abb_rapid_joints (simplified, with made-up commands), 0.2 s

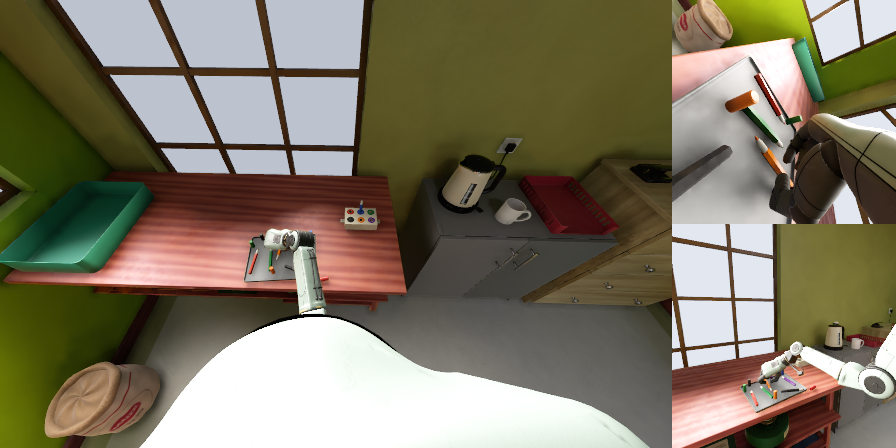R joints 5 11 88 33 -61 -85, 686 42 817, 47 -15 -87, 43 90 8, 8, tips 22 37 129, 24 76 131, 8 52 89, -14 48 80. Torso joints 676. Camera 102 -23 1650, 59 -19 -79, -30 -95 0
MoveAbsJ [5.1,11.5,87.7,32.9,-60.7,-84.7], v10, fine, tool0;
g_MoveTo 8.1;
Set_thumb [22.2,36.7,128.6];
Set_index [23.8,75.8,130.7];
Set_middle [7.8,52.0,89.2];
Set_ring [-13.6,48.4,79.8];
Set_torso [676.2];

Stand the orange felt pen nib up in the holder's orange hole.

MoveAbsJ [5.1,11.3,86.2,33.4,-59.3,-85.7], v60, fine, tool0;
g_MoveTo 4.6;
Set_thumb [22.2,40.2,128.6];
Set_index [23.8,72.3,130.7];
Set_middle [7.7,52.1,89.4];
Set_ring [-13.6,48.4,79.9];
